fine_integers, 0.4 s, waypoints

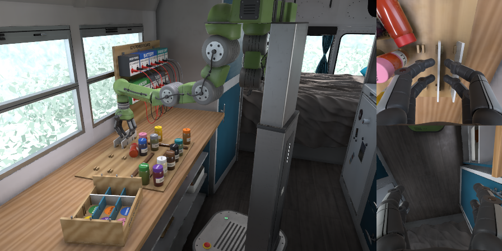R 150 -595 169, 0 0 -100, 100 2 0, 126, tips 18 -74 147, 18 74 147, -18 74 147, -18 -74 147. L 607 198 68, 0 0 -100, 96 27 0, 16, tips 18 16 146, 18 -16 147, -18 -16 147, -18 16 147. Base. Camera -350 1139 634, 48 -79 -37, -85 -52 0
15025,-59461,16949,-21930,-22440,-20,12610,1842,-7385,14667,1842,7366,14673,-1842,7366,14673,-1842,-7368,14672,60728,19790,6823,-18957,-25025,-15,1591,1845,1586,14643,1842,-1605,14652,-1842,-1591,14664,-1842,1640,14705,0,0,0

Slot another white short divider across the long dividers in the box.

15019,-59466,16947,-21932,-22441,-9,12610,1842,-7381,14669,1842,7362,14674,-1842,7362,14675,-1842,-7362,14674,60671,19721,5387,-18957,-25026,-18,692,1845,1086,14643,1842,-1105,14652,-1842,-1091,14664,-1842,1040,14705,4,9,1
